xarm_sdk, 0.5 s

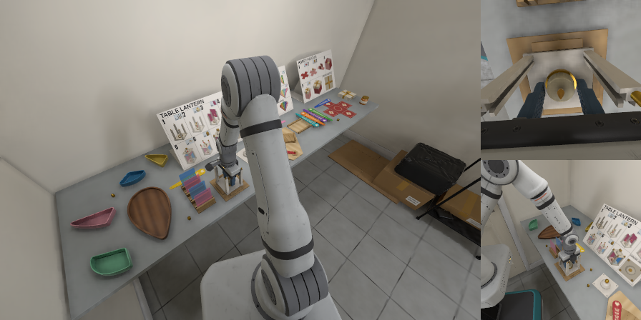R 523 55 37, 0 0 -100, 91 41 0, 46. Base. Head -14 47. Camera 1 131 736, 66 -17 -73, -24 -97 0
arm.set_servo_cartesian([522.6, 54.7, 37.4, 180.0, -0.1, 114.2])
arm.set_gripper_position(356)
base.move(0.0, 0.0, 0.0)
head.move(-14.0, 47.0)

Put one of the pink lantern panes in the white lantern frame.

arm.set_servo_cartesian([523.4, 54.8, 93.3, 180.0, -0.1, 111.8])
arm.set_gripper_position(357)
